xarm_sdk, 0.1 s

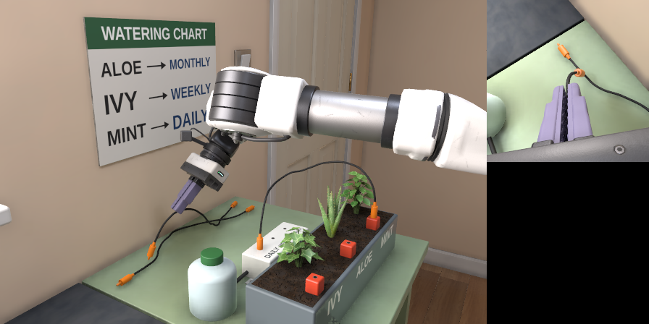R 852 -70 136, 27 65 -71, 93 -38 0, 3. Base. Camera 275 575 492, 51 -81 -29, -85 -53 0
arm.set_servo_cartesian([851.8, -70.4, 136.3, 179.9, -44.6, 67.9])
arm.set_gripper_position(24)
base.move(0.0, 0.0, 0.0)

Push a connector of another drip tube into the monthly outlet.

arm.set_servo_cartesian([832.4, -73.4, 120.3, 180.4, -44.9, 77.5])
arm.set_gripper_position(19)
base.move(0.0, -0.2, 0.0)
